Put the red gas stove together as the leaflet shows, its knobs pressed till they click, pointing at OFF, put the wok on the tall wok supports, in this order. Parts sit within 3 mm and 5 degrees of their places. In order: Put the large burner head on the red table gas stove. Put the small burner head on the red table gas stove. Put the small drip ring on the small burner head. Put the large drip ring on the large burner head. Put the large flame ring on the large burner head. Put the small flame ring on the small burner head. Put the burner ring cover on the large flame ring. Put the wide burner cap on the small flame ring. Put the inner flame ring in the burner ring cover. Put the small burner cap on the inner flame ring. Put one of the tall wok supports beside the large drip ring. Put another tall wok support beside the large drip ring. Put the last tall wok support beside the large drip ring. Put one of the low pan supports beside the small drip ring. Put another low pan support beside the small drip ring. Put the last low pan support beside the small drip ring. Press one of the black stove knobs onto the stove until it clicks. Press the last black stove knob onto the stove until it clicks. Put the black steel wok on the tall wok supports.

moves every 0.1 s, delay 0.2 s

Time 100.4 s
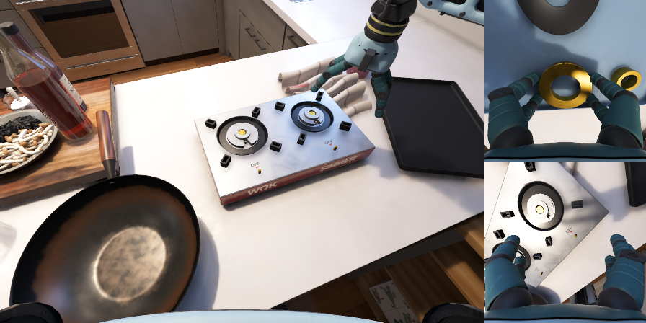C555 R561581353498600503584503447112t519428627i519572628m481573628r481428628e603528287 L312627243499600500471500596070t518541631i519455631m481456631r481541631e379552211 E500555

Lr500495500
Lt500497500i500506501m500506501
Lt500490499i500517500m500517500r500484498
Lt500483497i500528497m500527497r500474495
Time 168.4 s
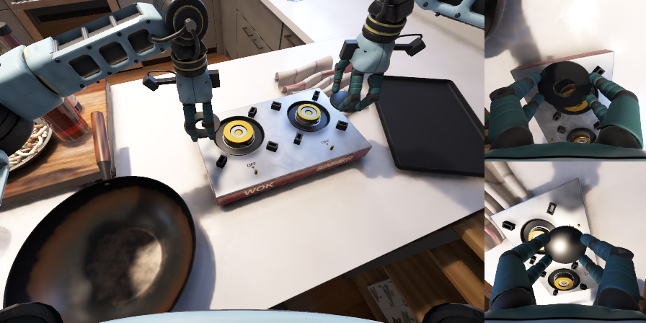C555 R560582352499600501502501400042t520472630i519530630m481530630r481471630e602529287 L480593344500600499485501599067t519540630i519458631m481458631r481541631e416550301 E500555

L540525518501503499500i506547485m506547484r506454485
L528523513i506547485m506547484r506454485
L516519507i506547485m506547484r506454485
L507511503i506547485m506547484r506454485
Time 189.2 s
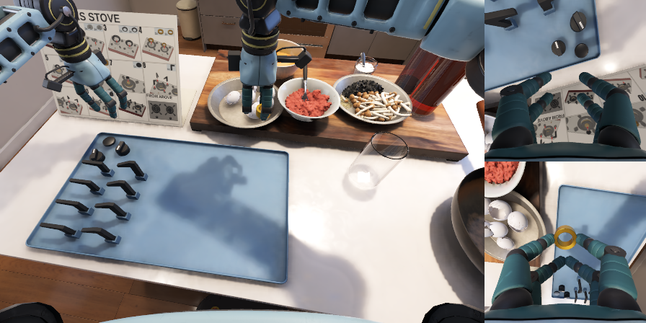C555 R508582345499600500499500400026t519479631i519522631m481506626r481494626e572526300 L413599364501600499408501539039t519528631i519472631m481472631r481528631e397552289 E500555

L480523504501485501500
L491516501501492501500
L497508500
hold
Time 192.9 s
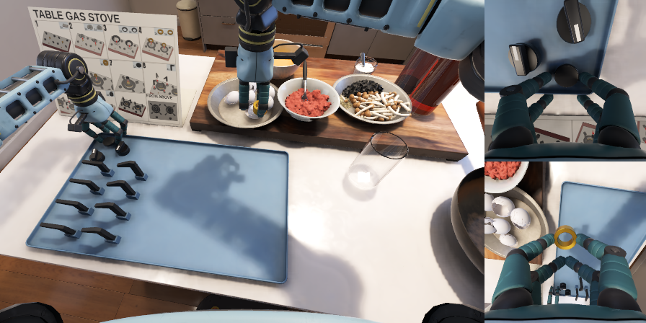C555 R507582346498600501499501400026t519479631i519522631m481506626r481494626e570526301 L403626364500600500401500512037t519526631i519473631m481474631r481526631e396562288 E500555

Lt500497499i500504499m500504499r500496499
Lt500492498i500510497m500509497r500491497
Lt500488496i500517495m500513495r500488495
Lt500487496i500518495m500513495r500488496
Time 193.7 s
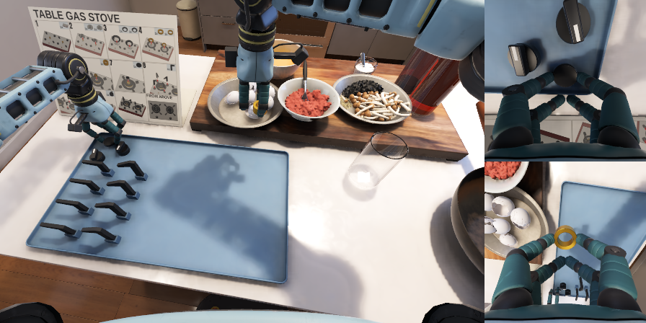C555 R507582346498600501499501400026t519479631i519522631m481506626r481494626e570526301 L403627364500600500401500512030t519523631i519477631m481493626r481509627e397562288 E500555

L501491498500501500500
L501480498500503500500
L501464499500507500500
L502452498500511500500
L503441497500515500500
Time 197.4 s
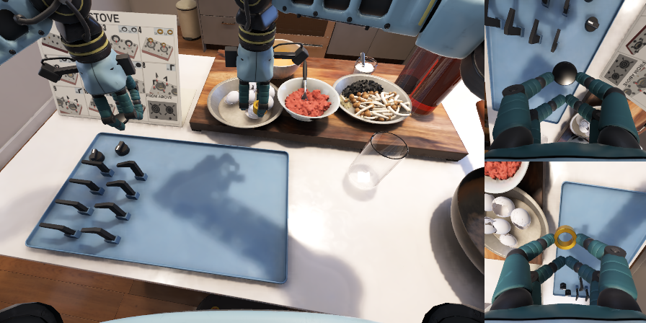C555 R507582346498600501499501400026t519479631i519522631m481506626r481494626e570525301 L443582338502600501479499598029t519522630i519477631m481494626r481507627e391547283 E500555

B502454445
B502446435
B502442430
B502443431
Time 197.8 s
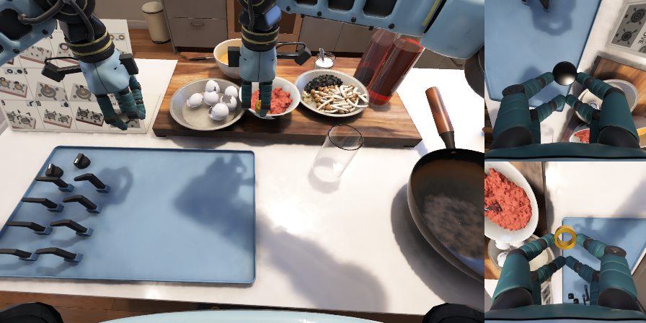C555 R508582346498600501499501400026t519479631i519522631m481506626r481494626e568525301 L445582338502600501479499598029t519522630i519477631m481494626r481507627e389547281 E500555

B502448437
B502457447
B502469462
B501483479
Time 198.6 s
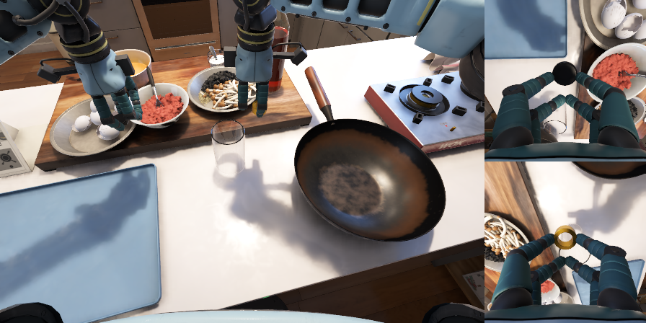C555 R506582346498600501500501400026t519479631i519522631m481506626r481494626e570526301 L443582338502600501478499598029t519522630i519477631m481494626r481507627e391547283 E500555

B511468495
B514460494
B516454493
B519449493
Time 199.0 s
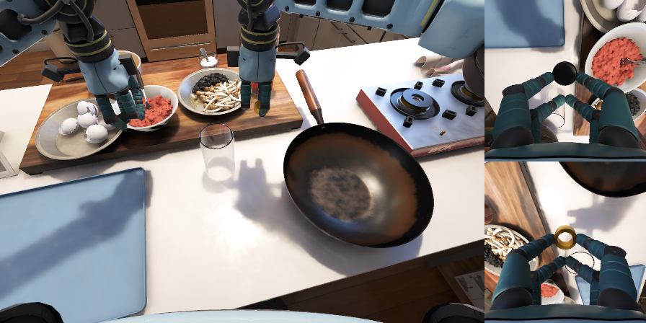C555 R507582346498600501499501400026t519479631i519522631m481506626r481494626e571526300 L444582338502600501479499598029t519522630i519477631m481494626r481507627e392547284 E500555

B520444492
B522439491
B523435490
B524432489
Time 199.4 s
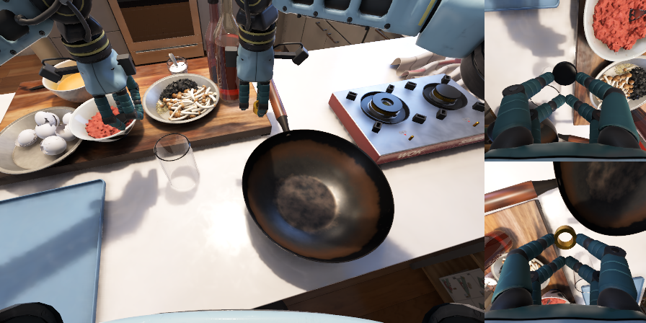C555 R507582346499600501499501400026t519479631i519522631m481506626r481494626e568526300 L443582338502600501479499598029t519522630i519477631m481494626r481507627e389547282 E500555

B525431489
B525431489
B525431490
B524432490
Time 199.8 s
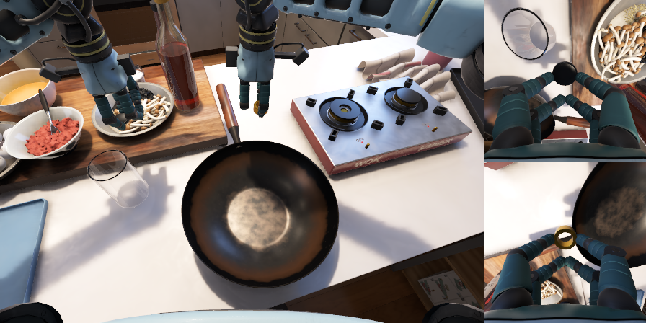C555 R507582346498600501499501400026t519479631i519522631m481506626r481494626e566526299 L443582338502600501479499598029t519522630i519477631m481494626r481507627e387547282 E500555

B524434490
B522437490
B521441491
B519446492
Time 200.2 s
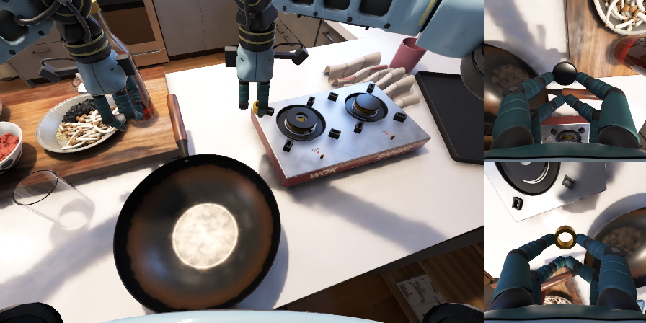C555 R506582346498600501499501400026t519479631i519522631m481506626r481494626e566525299 L443582338502600501479499598029t519522630i519477631m481494626r481507627e387547281 E500555

B518452493
B515459493
B512466494
B510473496
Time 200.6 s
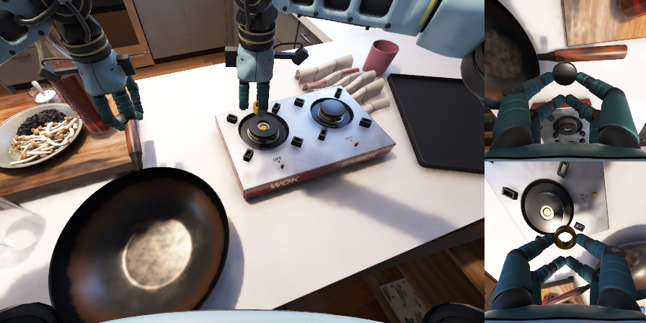C555 R506582346498600501499501400026t519479631i519522631m481506626r481494626e569525300 L443582337502600501479499598029t519522630i519477631m481494626r481507627e390547283 E500555

B507481498
B504489498
hold
hold
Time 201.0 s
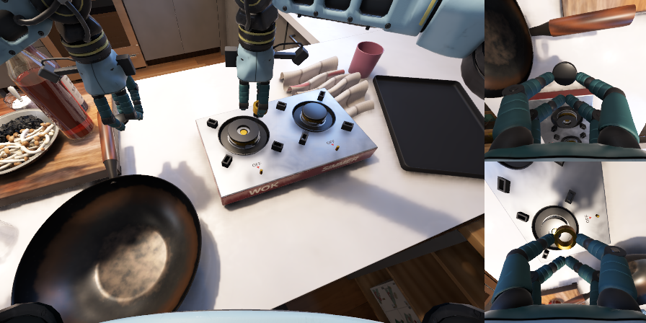C555 R506582346498600501499501400026t519479631i519522631m481506626r481494626e569525300 L443582337502600501479499598029t519522630i519477631m481494626r481507627e390547283 E500555

hold
hold
hold
hold
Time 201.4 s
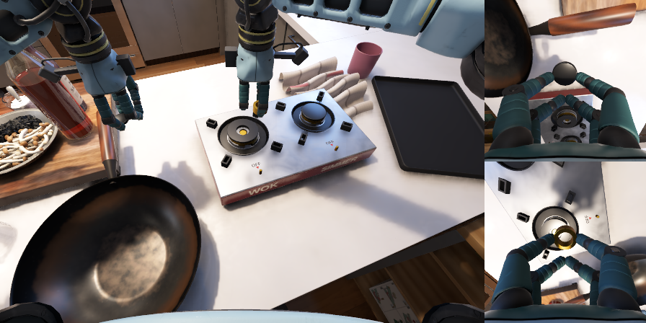C555 R507582346498600501499501400026t519479631i519522631m481506626r481494626e571525301 L443582338502600501479499598029t519522630i519477631m481494626r481507627e391547283 E500555

hold
hold
hold
R497506502499500499500 Lt500490498i500518494m500501500r500498499
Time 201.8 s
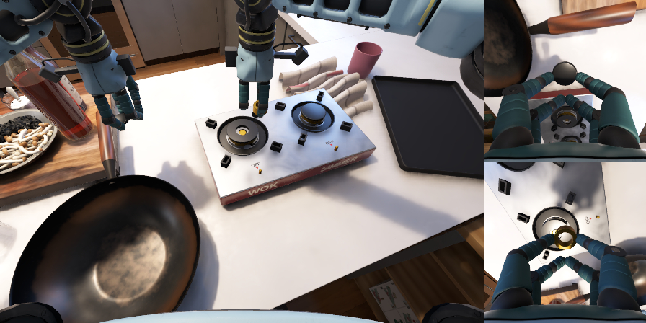C555 R506582346498600501499501400026t519479631i519522631m481506626r481494626e570526300 L443582338502600501479499598029t519522630i519477631m481494626r481507627e391547283 E500555

R493515507499501498500
R489526512499502498500
R485535514499504499500
R485540514500507500500
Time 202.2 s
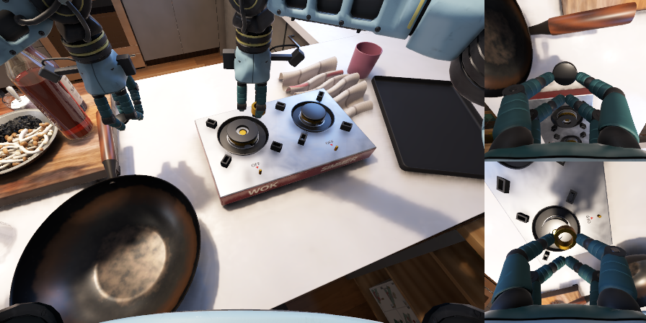C555 R505584347499600500499500400026t519479631i519522631m481506626r481494626e568527301 L443582338502600501479499598029t519522631i519477631m481493626r481507627e391547283 E500555

R487542512500509500500
R492537508500508500500
R496530504500506500500
R499518501
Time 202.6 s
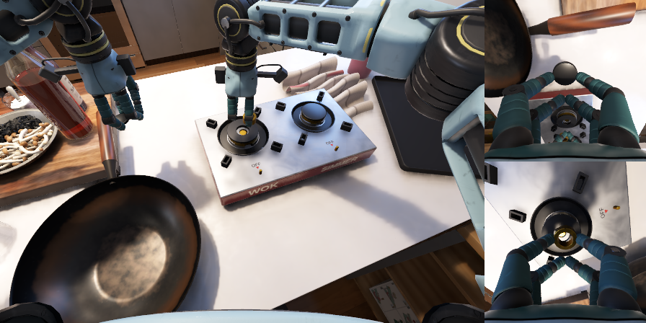C555 R501597352500600499492499400026t519479631i519522631m481506626r481494626e561533304 L443582338502600501479499598029t519522631i519477631m481493626r481507627e391547283 E500555

hold
hold
hold
hold
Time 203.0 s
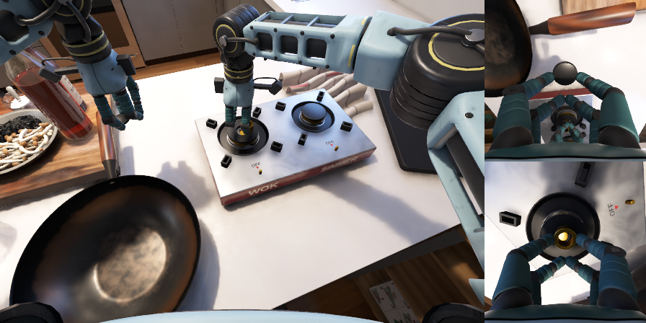C555 R500603353500600498488499401026t519479631i519522631m481506626r481494626e558537305 L443582338502600501479499598029t519522631i519477631m481493626r481507627e391547283 E500555

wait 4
R500500499
R498501500501500500500
R497502500
R496503501
R496503501
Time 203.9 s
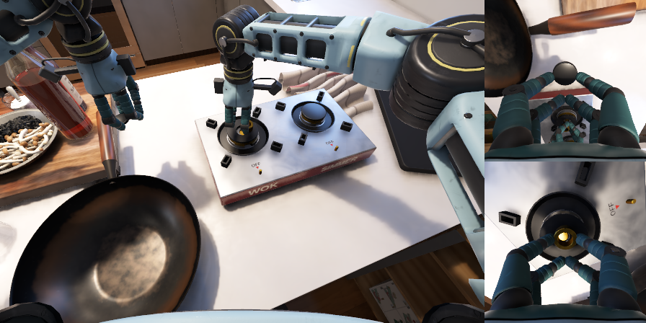C555 R499603353500600499488499401026t519479631i519522631m481506626r481494626e558538305 L443582338502600501479499598029t519522631i519477631m481493626r481507627e391547283 E500555

R496503501
R496504500
R498505500501500501500
R500506499
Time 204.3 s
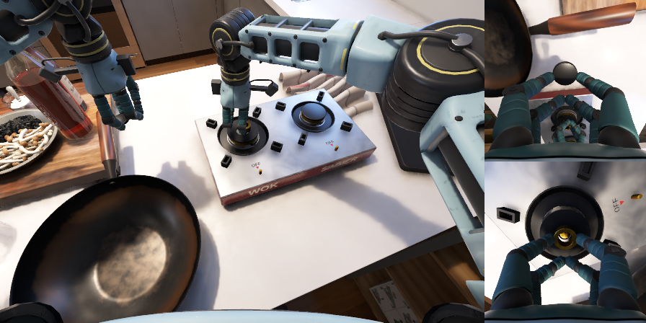C555 R498604354500600499488499401026t519479631i519522631m481506626r481494626e556539305 L443582338502600501479499598029t519522631i519477631m481493626r481507627e391547283 E500555

R501506499
R501506499
R501499499
hold
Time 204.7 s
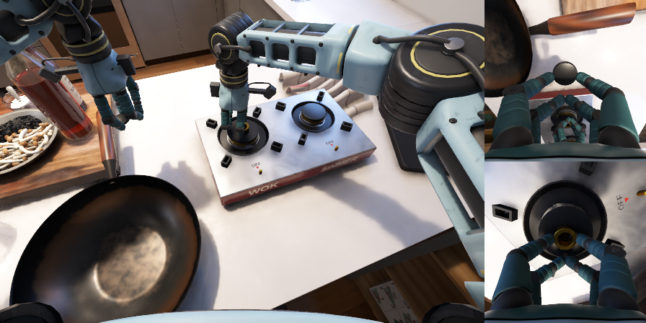C555 R497606354500600500488500401026t519479631i519521631m481506626r481494626e555539305 L443582338502600501479499598029t519522631i519477631m481493626r481507627e391547283 E500555

hold
hold
hold
hold
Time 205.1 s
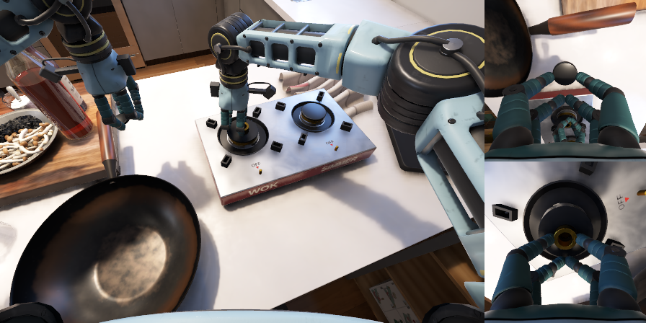C555 R497606354500600500488500401026t519479631i519521631m481506626r481494626e555539305 L443582338502600501479499598029t519522631i519477631m481493626r481507627e391547283 E500555

R502500498t500511497i500482494m500497499r500503499
Rt500504499i500493498m500499499r500501499
Rt500499500i500501500m500501500r500499500
Rt500497500i500503500m500503500r500497500
R501499499t500495500i500505500m500505501r500495501
R501497499t500492500i500508500m500515503r500485503
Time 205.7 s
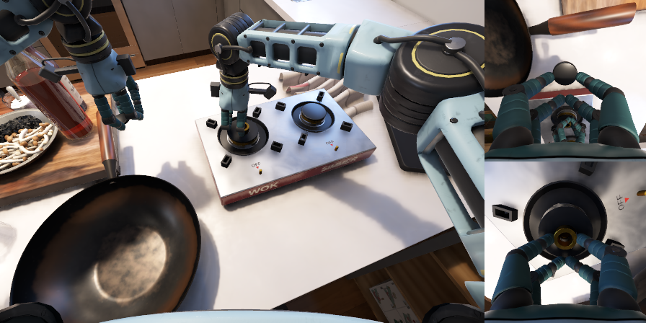C555 R497606354500600500488500401030t519477631i519523631m481508626r481492626e556539305 L443582338502600501479499598029t519522631i519477631m481493626r481507627e391547283 E500555

R501489499t500491500i500508500m500516504r500484504
R502481497t500497500i500503500m500515503r500485503
R505474493t500501500m500509502r500490502
R510472486i500498500m500505501 L503499499
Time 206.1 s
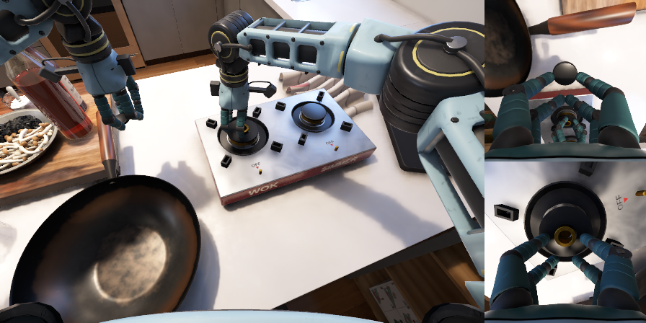C555 R497605354500600500488500401045t519469631i519530631m481521629r481480629e555539305 L443582338502600501479499598029t519522631i519477631m481493626r481507627e391547283 E500555

R519475475m500503501 L510501501
R527479465i500499500 L521503504499500501500
R535485456 L535506507
R539491450499499500500m500501500 L546508510499501502500
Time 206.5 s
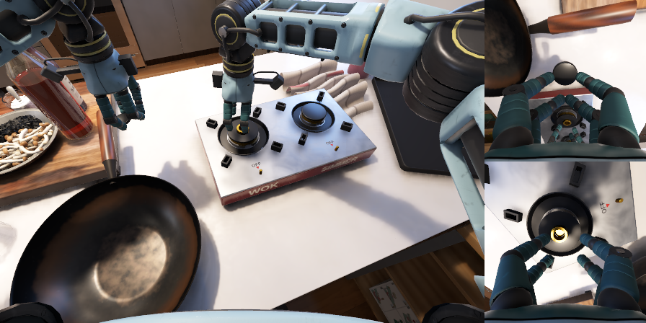C555 R500597350500600501488501401042t519471631i519529631m481527631r481473631e561534304 L444582338502600501479499598029t519522631i519477631m481493626r481507627e392547284 E500555

R541495446 L556510512
R541498445 L561511514
R541499444r500499500 L564513514500501500500
R541500445 L565514515501502499500
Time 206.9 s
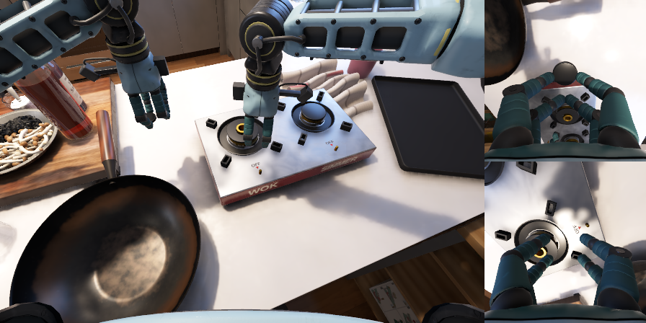C555 R512594335499600501489501401042t519471631i519529631m481528631r481472631e577528300 L458585342500600500479500598029t519522631i519477631m481493626r481507627e400547292 E500555

R541500444e546496472 L565515514501504499500
R540500445 L565516515502506498500
R537500449 L564517515502508498500
R533500454 L563519514502509498500
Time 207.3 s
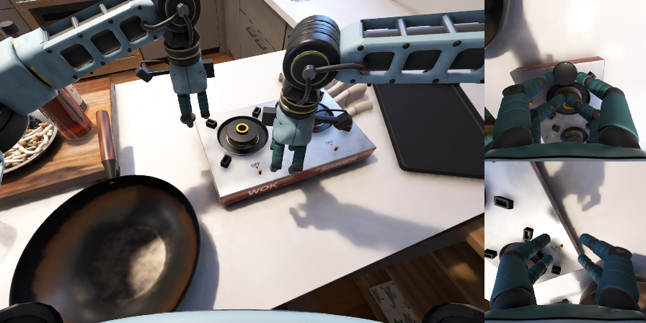C555 R524593318499600501489501401042t519471631i519529631m481528631r481472631e594526292 L478589347500600499482501598029t519522631i519477631m481493626r481507627e415548301 E500555

R527500463 L558520513502509498500
R520500472 L550522511502508498500
R512500482 L537521508
L525519506
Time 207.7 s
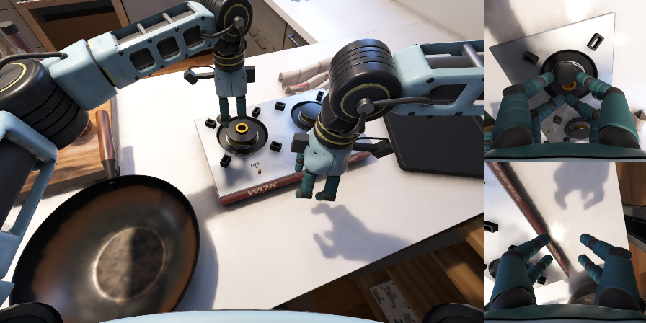C555 R534593304499600501489501401042t519471631i519529631m481528631r481472631e606527282 L498595352502600500491501600029t519522631i519477631m481493626r481507627e433549306 E500555

L513513503501502499500t500489496
hold
hold
hold
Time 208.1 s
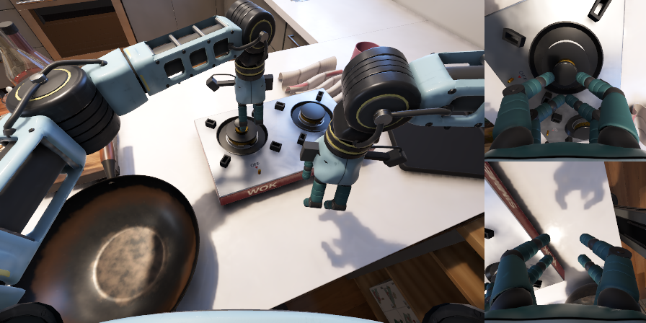C555 R536594301499600500489500401042t519471631i519529631m481528631r481472631e609528279 L506601354503600500495500600029t519522631i519477631m481493626r481507627e444551306 E500555

L499500499t500492498i500511497m500504499r500496499
L499500499t500506504i500491505m500488505r500511505
Lt500507504m500488505
hold
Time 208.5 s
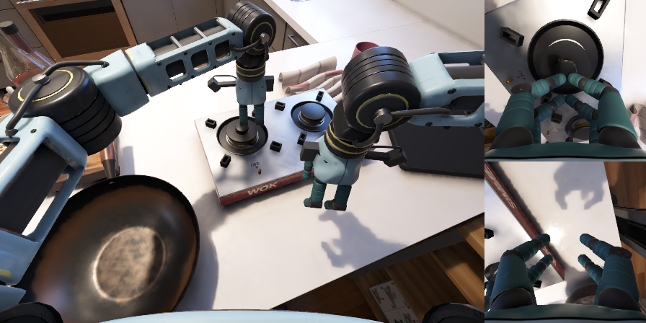C555 R537593301500600500489500401042t519471631i519529631m481528631r481472631e609528279 L507602354503600500496500600000t519510627i519494626m481493627r481507627e444552307 E500555

Lr500505501
Rt500497500i500503500m500503500r500497500 L499498498500502500500m500498500
L498493498500509500500
L498487498500519500500
